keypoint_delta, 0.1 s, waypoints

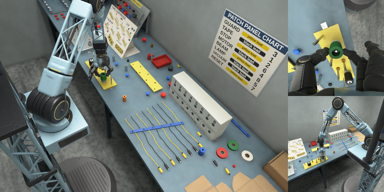R -233 1136 1173, 0 100 0, -99 0 -16, 37, tips 0 -32 175, 30 95 176, 0 29 178, -30 94 177. Base. Camera 1228, 5 76 65, 100 -6 0

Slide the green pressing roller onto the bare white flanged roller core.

R500520499486501498513500503t500507499i500499500m500488497r500500500 B500500500
